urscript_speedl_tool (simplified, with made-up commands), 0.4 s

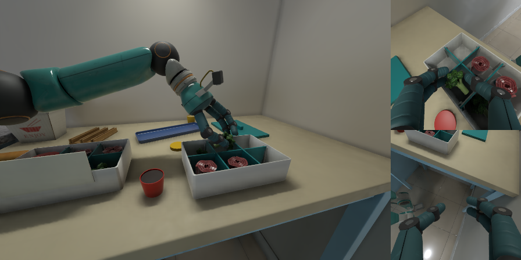R 355 100 35, -30 76 58, 78 -16 61, 39, tips 0 -29 146, 12 27 146, -12 28 147. L 76 127 299, 64 74 -23, -49 16 -86, 31, tips 0 25 145, 12 -21 146, -12 -25 147. Base. Head 32 20. Camera 196, 0 35 94, 100 0 0

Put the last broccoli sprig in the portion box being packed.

right: speedl(in_tool([0.000, 0.000, 0.000, 0.00, 0.00, 0.00]), a=5)
right: rq_move(175)
right: set_thumb([0.000, 0.000, 0.000])
right: set_index([0.000, 0.000, 0.000])
right: set_middle([0.000, 0.000, 0.000])
left: speedl(in_tool([0.000, 0.000, 0.000, 0.00, 0.00, 0.00]), a=5)
left: rq_move(188)
left: set_thumb([0.000, 0.011, 0.002])
left: set_index([0.000, -0.005, 0.000])
left: set_middle([0.000, -0.013, 0.002])
set_base([0.000, 0.000, 0.000])
set_head([0.00, 0.00])
